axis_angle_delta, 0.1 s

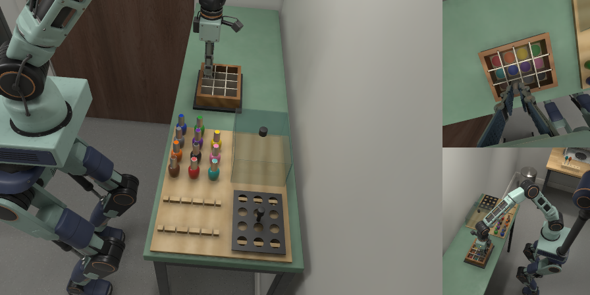R 445 308 85, 0 0 -100, -2 -100 0, 16. Camera 482 -634 779, 2 65 -76, 100 5 7

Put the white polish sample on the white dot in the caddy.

position: 0.0 0.0 -0.3; rotation: 0.44 -0.73 0.52 0.1; gripper: 2.7
